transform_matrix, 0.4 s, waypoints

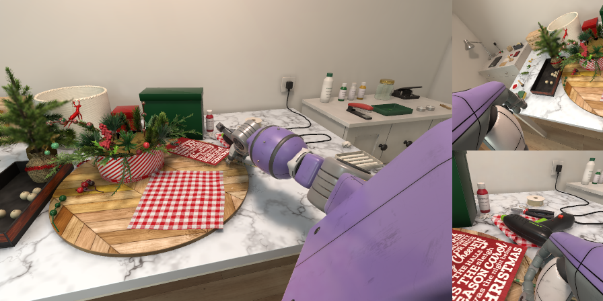R 544 -708 759, 48 3 -87, 5 -100 0, 0, tips 18 38 106, 19 51 108, 7 44 69, -10 40 61. L 414 -69 1141, 0 0 -100, -100 0 0, 96, tips 15 12 123, 21 -106 124, 4 -106 125, -13 -107 122. Camera 173 -78 1186, 46 -75 -47, -85 -52 0
right matrix: 0.873 0.050 0.485 0.544 0.042 -0.999 0.028 -0.708 0.485 -0.004 -0.874 0.759; gripper: 0.000; thumb: 0.018 0.038 0.106; index: 0.019 0.051 0.108; middle: 0.007 0.044 0.069; ring: -0.010 0.040 0.061
left matrix: 0.001 -1.000 -0.001 0.414 -1.000 -0.001 0.000 -0.069 0.000 0.001 -1.000 1.141; gripper: 0.096; thumb: 0.015 0.012 0.123; index: 0.021 -0.106 0.124; middle: 0.004 -0.106 0.125; ring: -0.013 -0.107 0.122

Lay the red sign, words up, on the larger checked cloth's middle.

right matrix: 0.781 0.049 0.622 0.530 0.039 -0.999 0.030 -0.709 0.623 0.001 -0.782 0.779; thumb: 0.019 0.049 0.099; index: 0.021 0.040 0.100; middle: 0.007 0.044 0.065; ring: -0.010 0.041 0.057
left matrix: 0.000 -1.000 0.000 0.414 -1.000 0.000 0.000 -0.069 0.000 0.000 -1.000 1.141
